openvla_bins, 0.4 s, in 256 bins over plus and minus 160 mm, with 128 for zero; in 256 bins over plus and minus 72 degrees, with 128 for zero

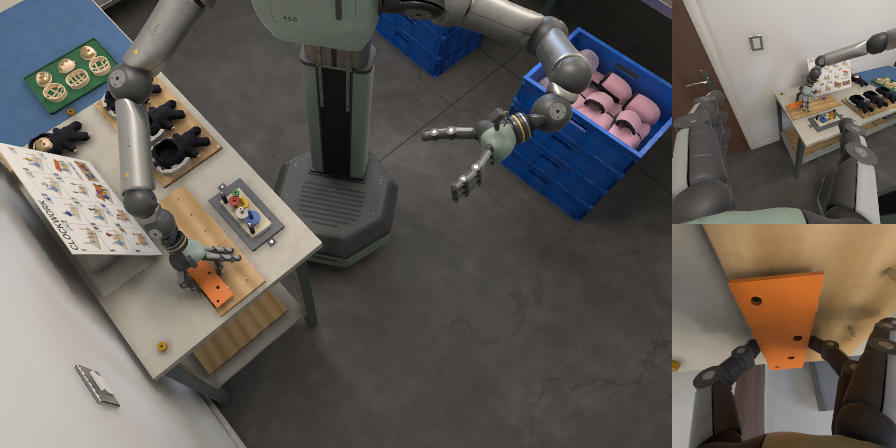R -354 152 1419, 34 66 68, 74 -63 24, 52, tips 0 -36 145, 23 100 132, 0 34 147, -23 100 132. L 219 -126 1053, -91 41 10, -31 -81 49, 126, tips 0 76 145, 23 -74 147, 0 -74 147, -23 -74 147. Base. Camera 2175, -1 -42 -91

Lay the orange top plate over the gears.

128 120 113 128 128 128 71 128 142 123 128 120 135 128 109 120 128 120 135 128 128 128 128 128 128 255 128 128 128 128 128 128 128 128 128 128 128 128 128 128 128
